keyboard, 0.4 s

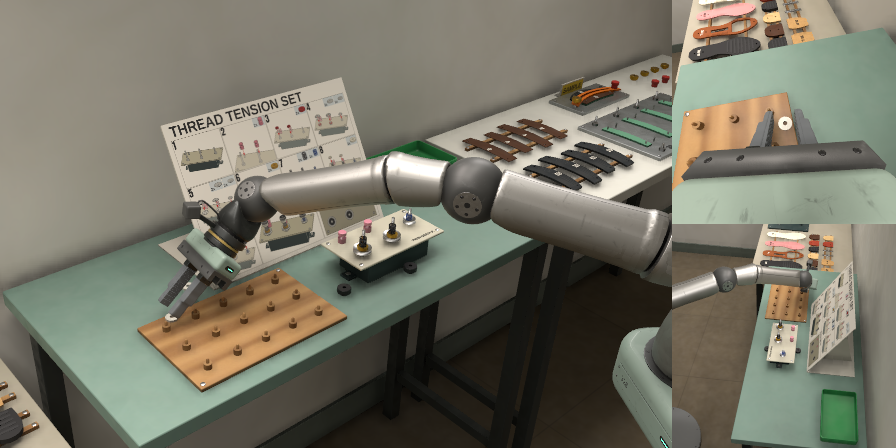R -236 798 1087, -60 68 -42, -57 0 82, 30. Base. Camera 1685, 2 50 86, 100 -4 0

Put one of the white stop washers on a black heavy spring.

> f11
